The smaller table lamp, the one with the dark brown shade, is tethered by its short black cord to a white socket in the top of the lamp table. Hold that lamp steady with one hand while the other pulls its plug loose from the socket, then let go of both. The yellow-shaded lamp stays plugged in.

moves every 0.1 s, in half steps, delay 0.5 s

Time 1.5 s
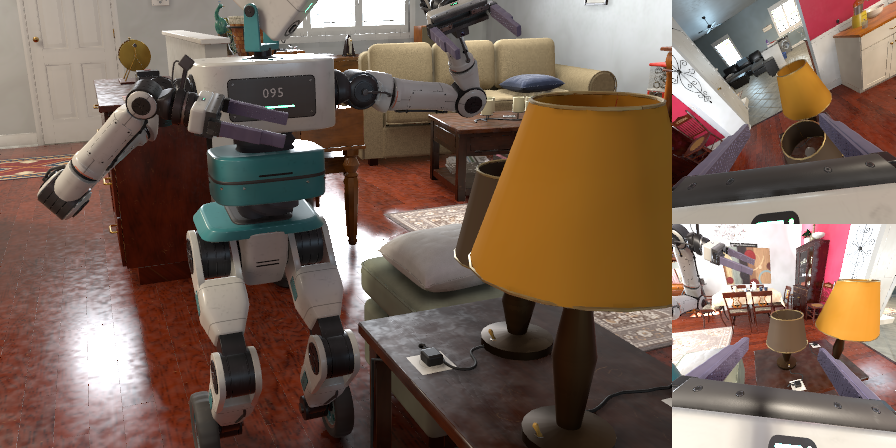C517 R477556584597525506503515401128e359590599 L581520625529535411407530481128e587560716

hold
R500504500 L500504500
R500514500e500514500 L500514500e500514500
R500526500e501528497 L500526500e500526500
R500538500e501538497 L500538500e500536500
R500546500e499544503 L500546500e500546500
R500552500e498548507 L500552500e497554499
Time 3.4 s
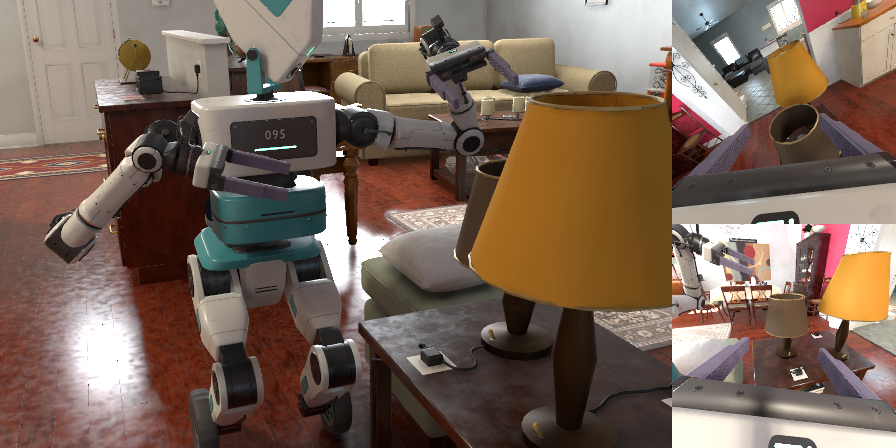C517 R477583584597525506503515401128e359614600 L581547625529535411407530481128e586586717

R500514500e502518493 L500512500
hold
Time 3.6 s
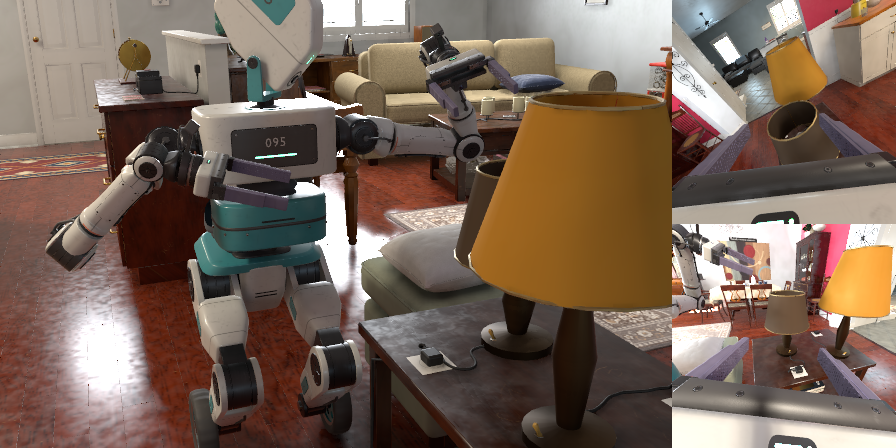C517 R477588584597525506503515401128e359619600 L581551625529535411407530481128e586590717

hold
hold
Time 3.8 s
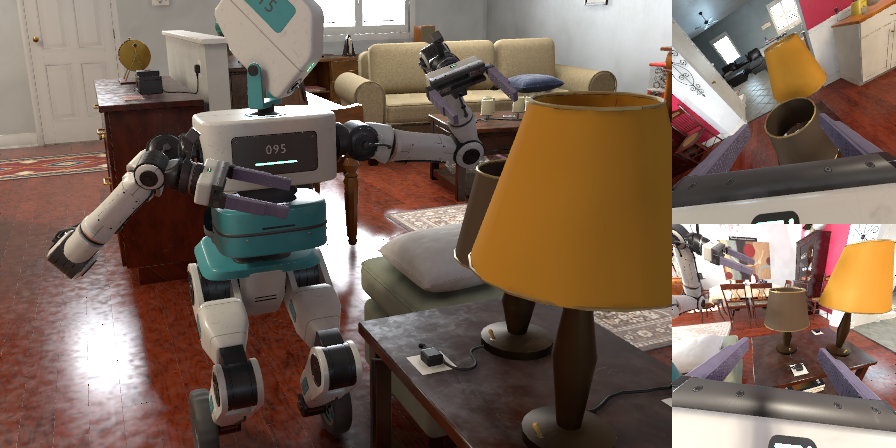C517 R477591584597525506503515401128e359623600 L581555625529535411407530481128e586594716

hold
R512508498499502504500 L503518501499502503500
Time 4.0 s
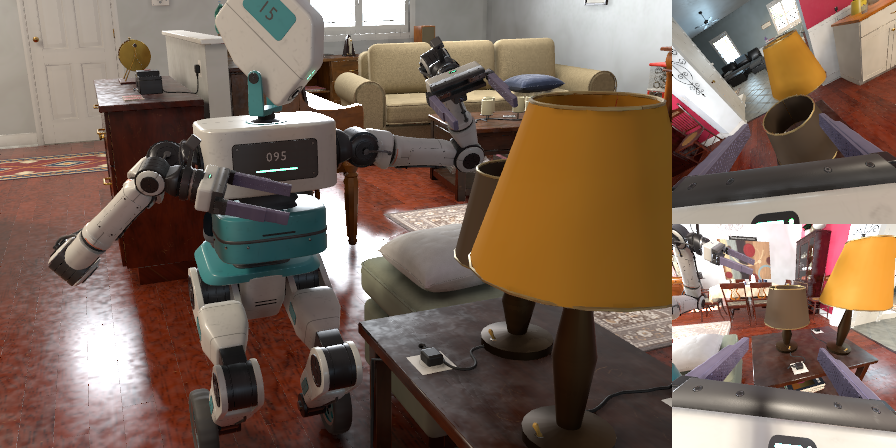C517 R477594584597525506503515401128e359627600 L581558625529535411407530481128e587597716

R530520494501504508494 L504538501498506507500
R557538488501506515500 L507570502499514515500
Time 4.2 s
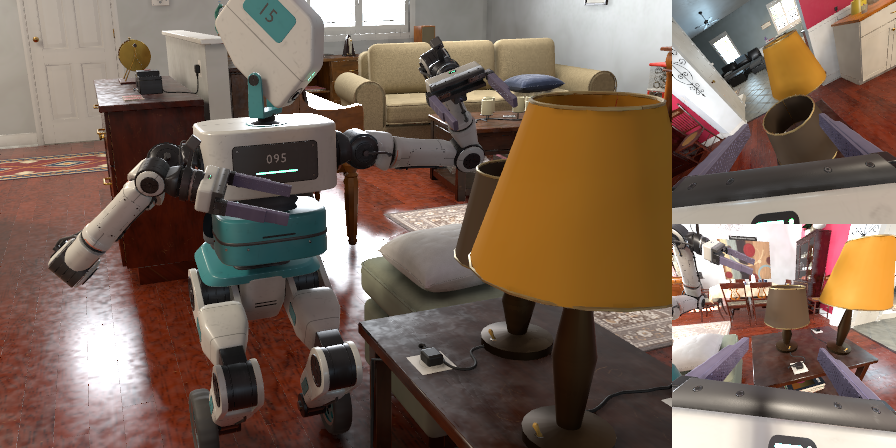C517 R477594584597525506503515401128e359627599 L581557625529535411407530481128e587597716

R579552484499510522489 L508596504497520522500
R589558483498512524500 L510610505495520523500
R589560481500512523484 L508610504493516522500e425628499
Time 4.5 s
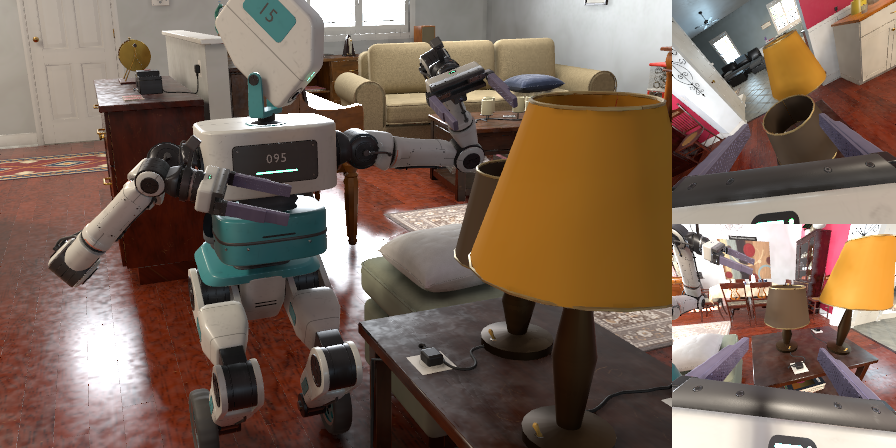C517 R477594584597525506503515401128e359627599 L581558625529535411407530481128e587597716

R586560480500510523500 L508608504492508520500
R587560482500512523496 L510608505491502516500
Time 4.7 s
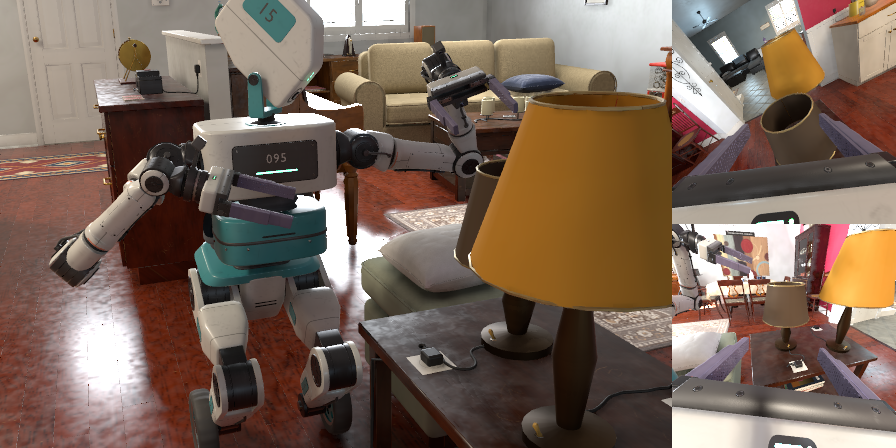C517 R480596583596528505501515401128e361627597 L581562625526535410405528483128e586603716

R587560482501512525500 L510608503487496511500
R587560482499512526495 L509608501484490508500
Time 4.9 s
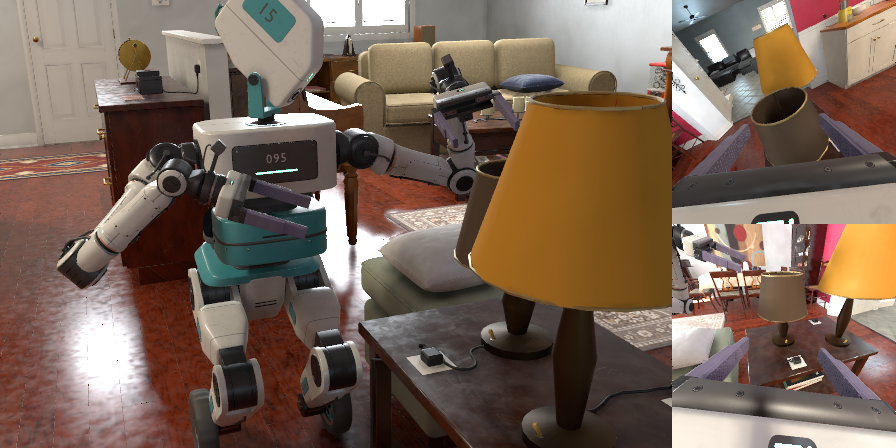C517 R488602582594535502497515401128e369625592 L582572625517536408402520490128e582616716

R587558482498512524500 L509606501482484504500
R587560482500512523495 L508606499481482500500
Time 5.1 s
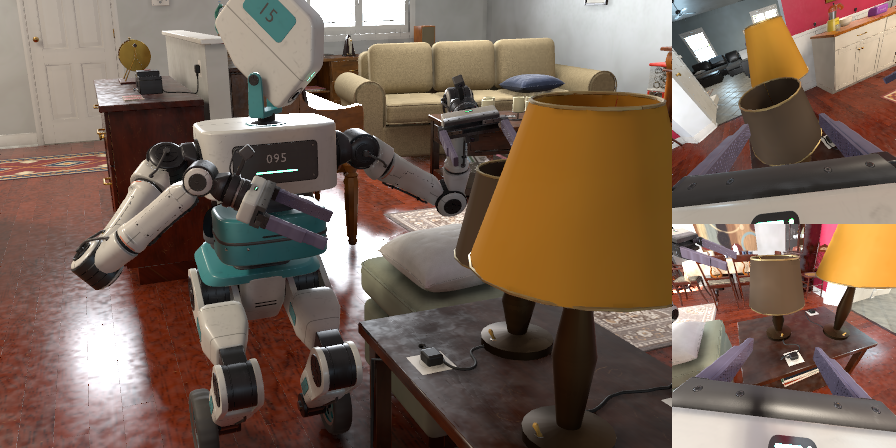C517 R498608579590544498491514401112e378625587 L583584626508534406401512496128e574631715

R582566481500512523500 L509606495483482500500
R577570483498512524496 L510606488485486499500
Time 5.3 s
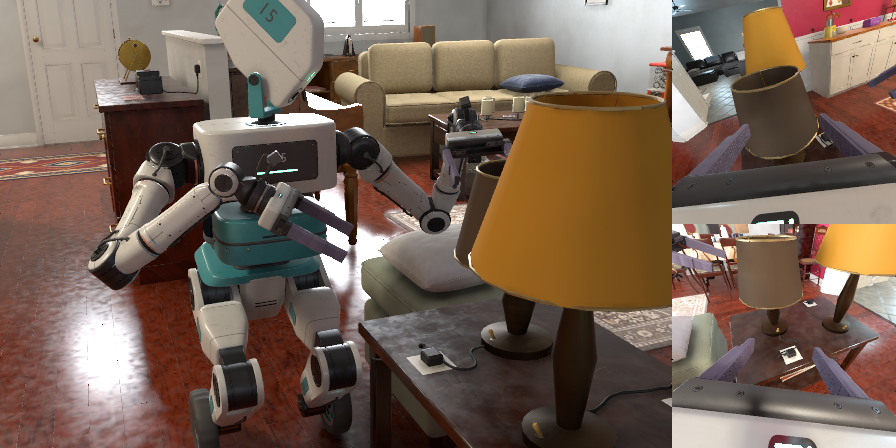C517 R508615577586551495486513402108e389623584 L584596626505531405400505497128e563643715

R567580485498512524500 L510604473491492499500
R554588485500510523496 L509598461e459500491
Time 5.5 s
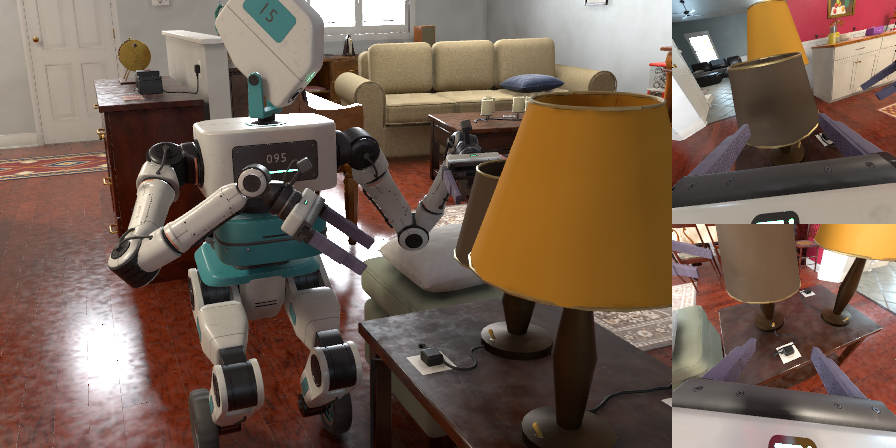C517 R517621575580560492481512403103e400621582 L585608626507525403400502493128e547654714

R538588486501510521500 L511578447e492500494
R526578491500510517500 L513556442e509502490
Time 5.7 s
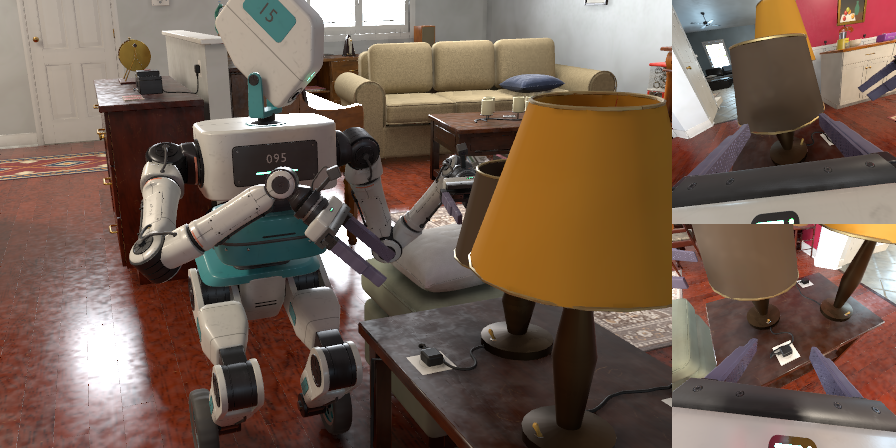C517 R527628573574567488476510403098e411618582 L586619626514517402401501486128e528661712

R515558495500506513500 L510532452e515502488
R508534497499504509500 L506516470
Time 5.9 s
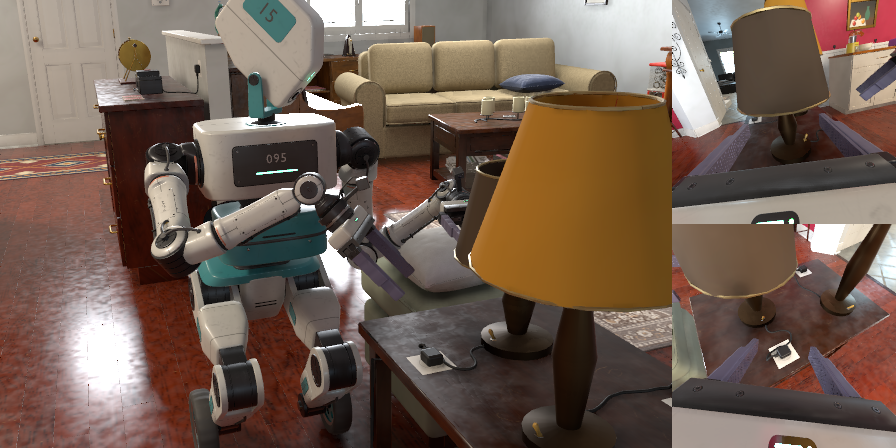C517 R536635571567573485471507405094e422616583 L587631625519511403402500481128e513664708

R502516499 L503506486
hold
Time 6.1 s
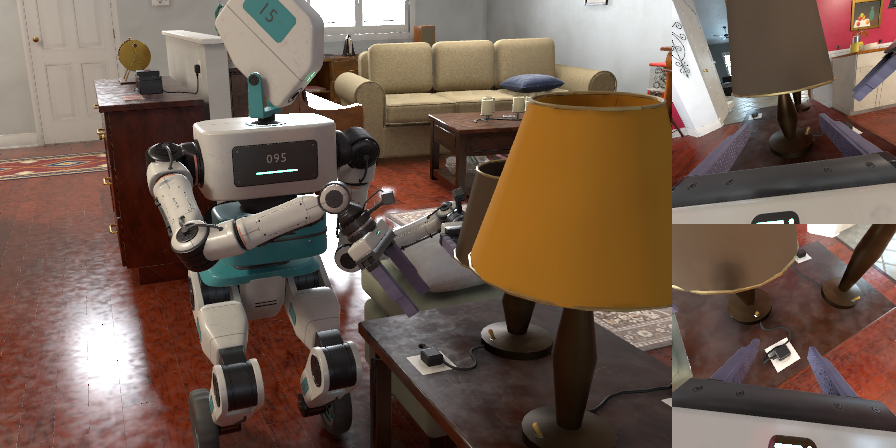C517 R542645570559579483467504406090e431615586 L588641620521510403402500479128e508664707

hold
hold
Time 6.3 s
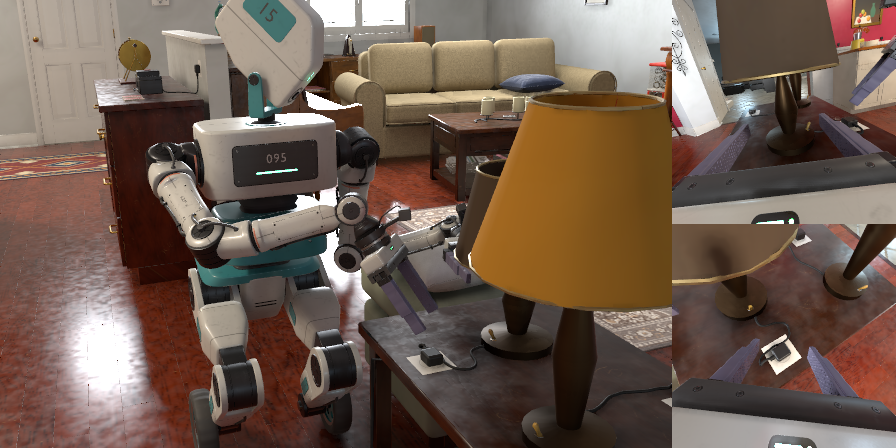C517 R545654568552583481463502407090e436614589 L590648614520510403402500479128e509664705

R502508499500500500493 L501500485
R504516499500500500481 L505502466
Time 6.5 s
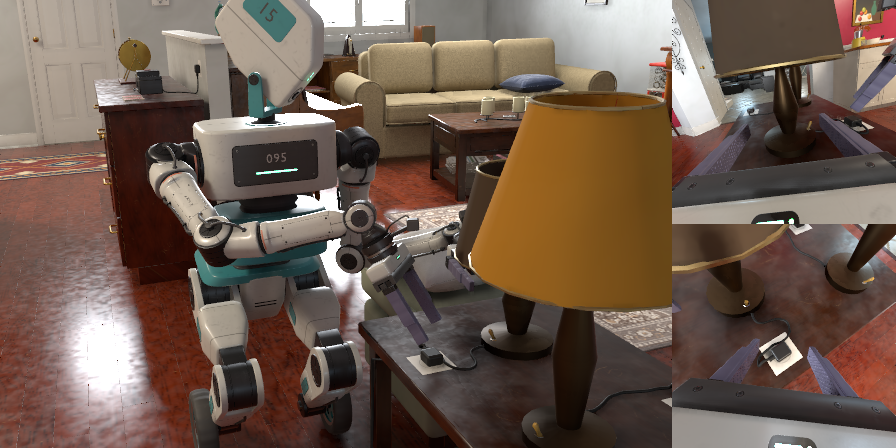C517 R546658568549585480462500407090e439614590 L590650610520510403402500479128e510664704

R506526500 L508504446497500499500
R507532502500500500477 L510506433496500499500
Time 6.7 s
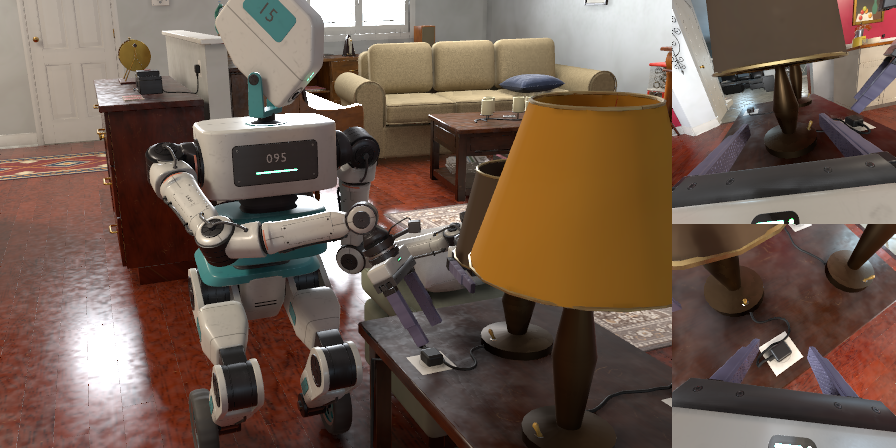C517 R546658568549585479462500408090e439614591 L591650610521510403402500479128e510664704

R506538500 L512506426496500499500
R504536501 L512502428496498499482e516502443
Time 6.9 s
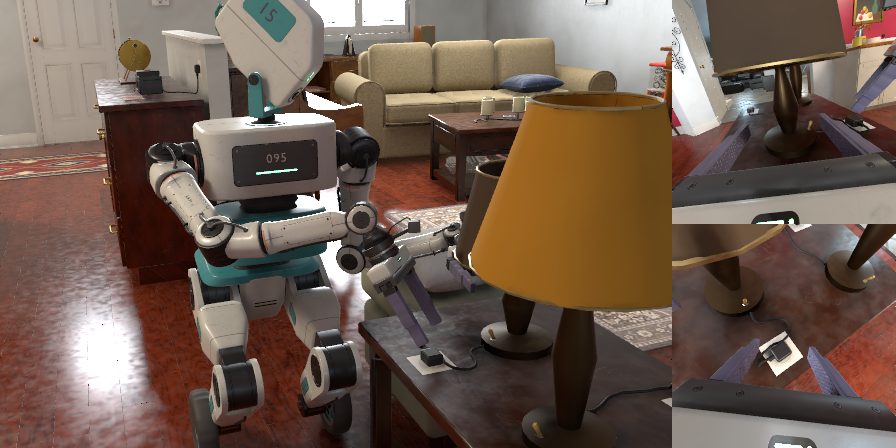C517 R546658568549585479462500408090e439614591 L591650610521510403402500479128e510664704

R504530499 L512502438e512500451
R503524501 L508500452498500501476e512498464
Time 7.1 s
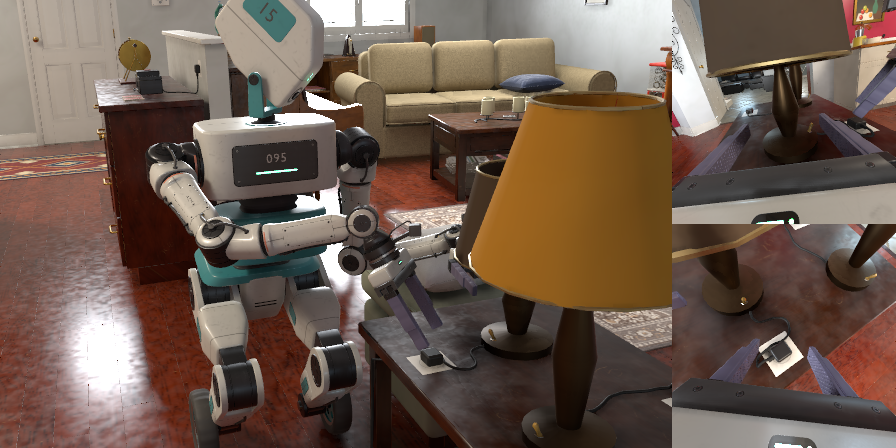C517 R546661568549585479462500408080e439615591 L591651605520510403402500479128e511664701

R501516502 L506500470
R500508500500502500500 L504500482
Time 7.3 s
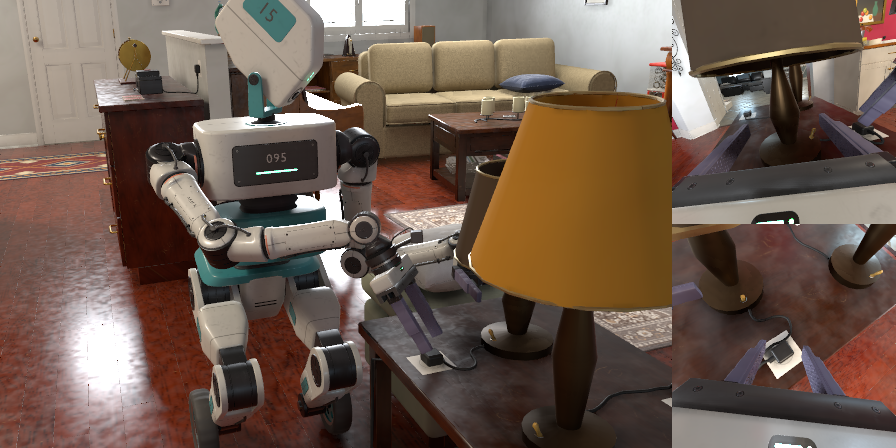C517 R547665568549585480462500408067e440616592 L592651597520508402402500480128e513665697

L501500491
R502502499
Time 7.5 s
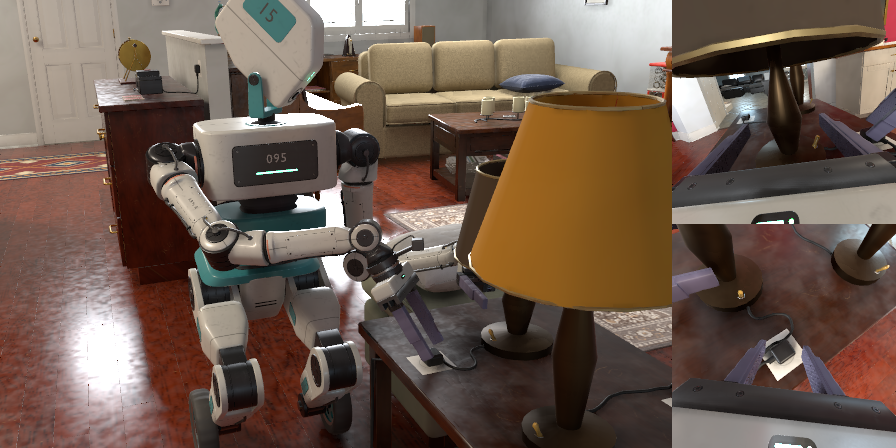C517 R547668568549585479461500408067e441618593 L594651591521506402402500479128e515665691

L500500500
R500500500500500500460 L501500502499500498460
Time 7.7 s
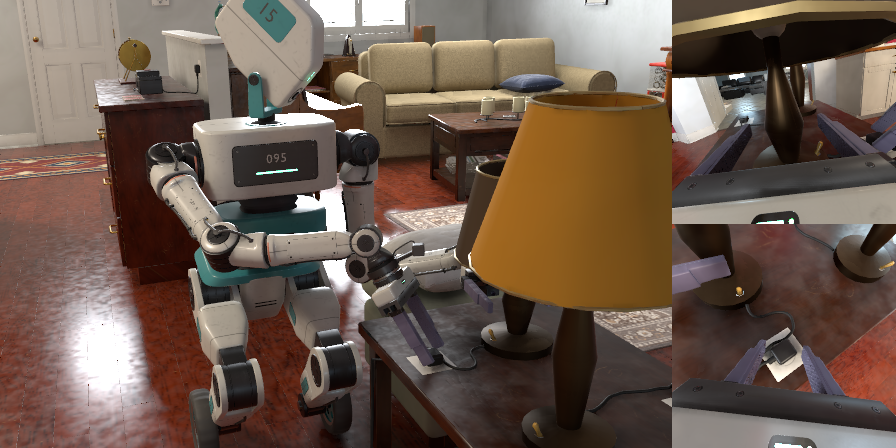C517 R548671568549585480462500408067e441619594 L595651584520505402402500479111e517665687

R500500500500500500460 L500500500499500498460
R500500500500500500460 L500500500500500500460
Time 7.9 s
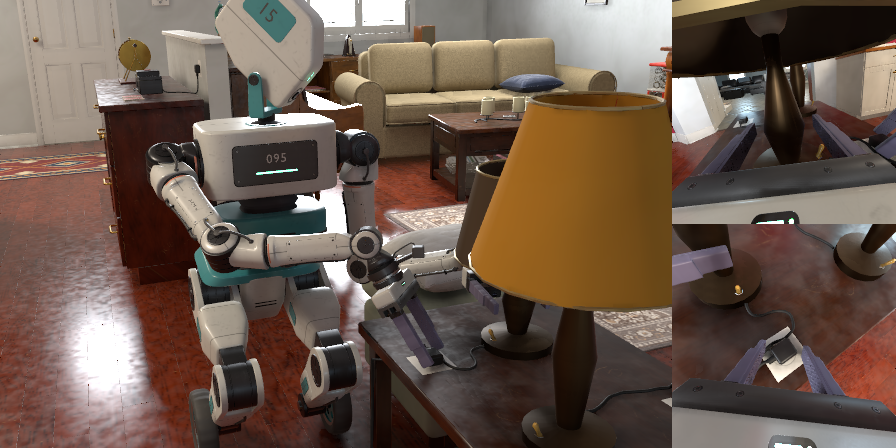C517 R548671568549585479461500408067e441619594 L595651583521506402402500479104e517665685

L500500500
R500500500500500500460 L500500500500500500460
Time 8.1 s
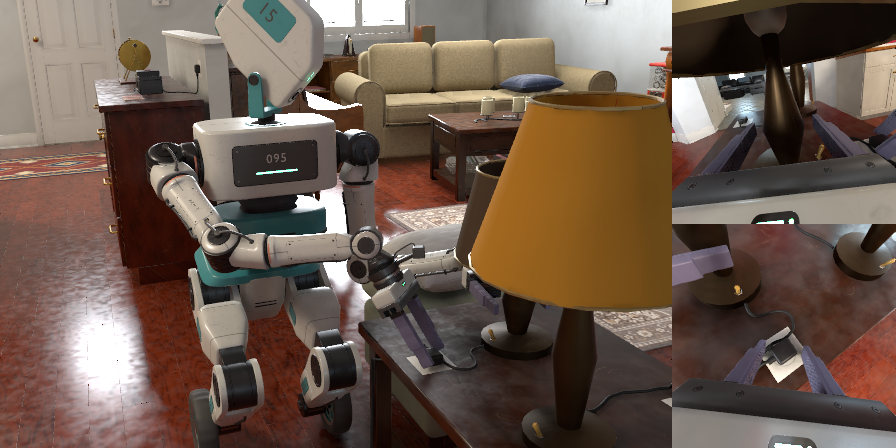C517 R548672568549585479461500408067e441619594 L595651582521506402402500479104e518665685

R500500500500500500490 L500500500500500500480
R500500500500500500490
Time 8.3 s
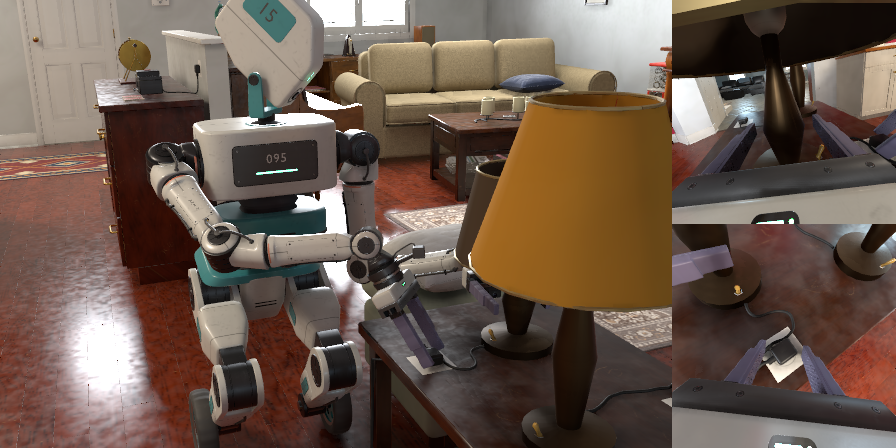C517 R548672568549585479461500408067e441619594 L595651583521505402402500479104e518665685

R500500500500500500490
hold
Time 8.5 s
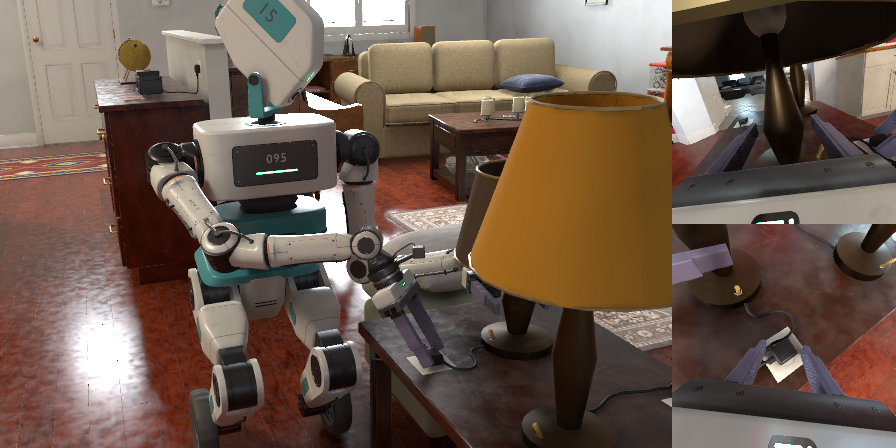C517 R548672568549585479461500408055e441619594 L595651582521505402402500479087e517665685

hold
hold
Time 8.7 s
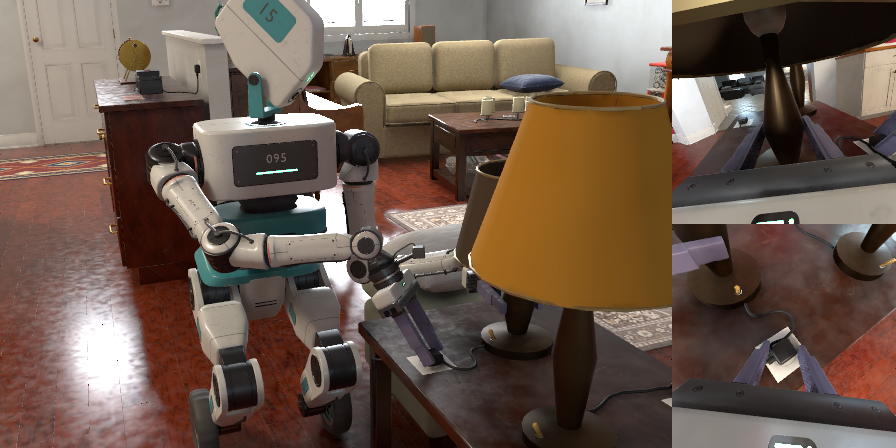C517 R548672568548585479461500408053e441619594 L595651582521505402402500479069e518665685

hold
R500496500
R500490500
R500480500
R501470502
R501458502
R501450502
R501452502
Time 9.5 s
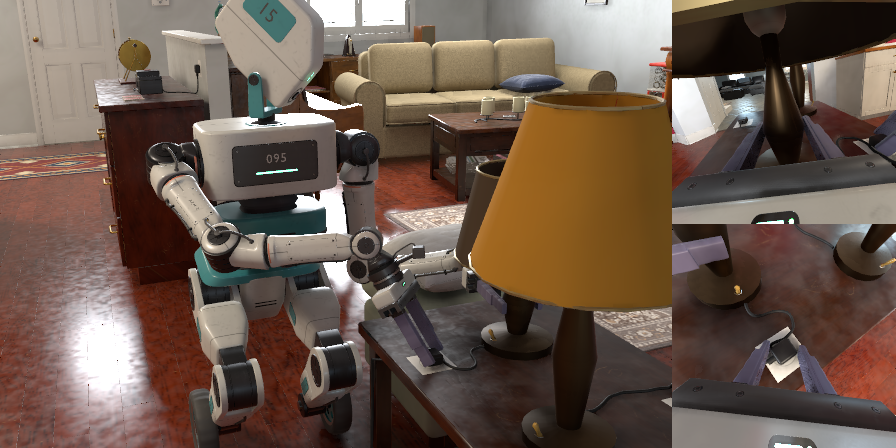C517 R548672568548585479461500408053e441619594 L595651582520505402402500479069e518665685

R497476499500500500500
R499482498
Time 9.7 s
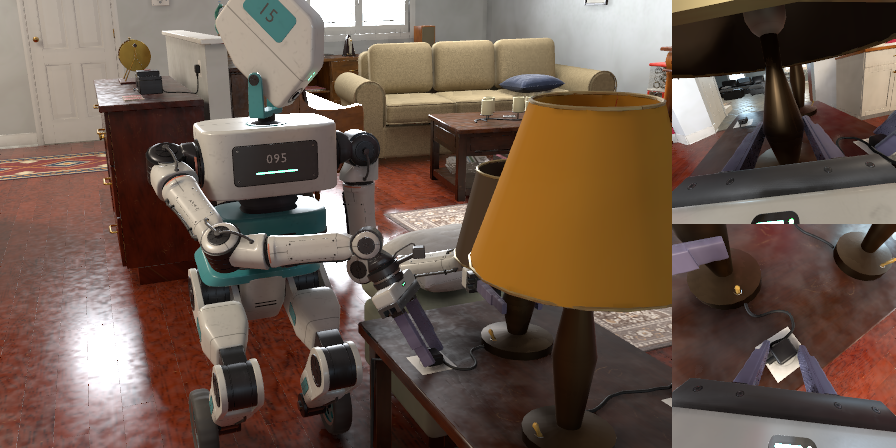C517 R548672568548585479461500408053e441619594 L595651582520505402402500479069e517665685

R500490500
R500496500
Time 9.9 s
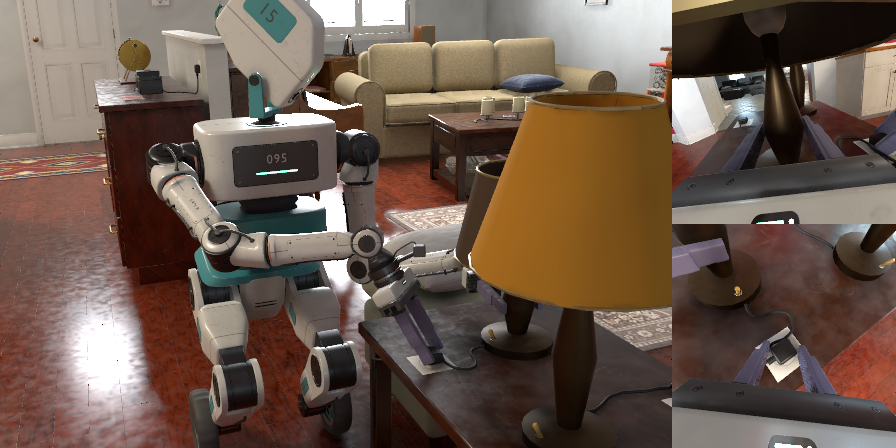C517 R548670568548585479461500408053e441618594 L595651582520505402402500479069e517665685

hold
hold
